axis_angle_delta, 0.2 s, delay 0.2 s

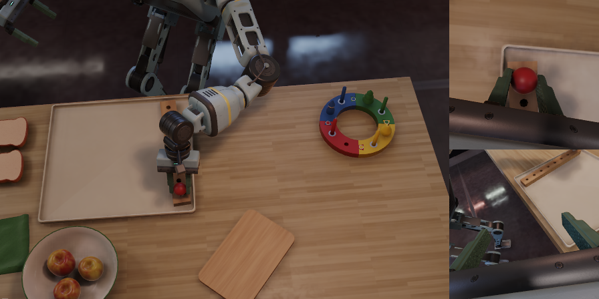R 441 -169 243, -11 82 -56, 99 15 2, 110. L 667 394 55, 35 14 -93, 36 -93 0, 37. Base. Camera 1291 867 1464, -48 -25 -84, -43 90 -2

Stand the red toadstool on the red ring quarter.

left position: -0.2 0.3 3.3; gripper: 2.9
base: 0.0 0.0 0.0
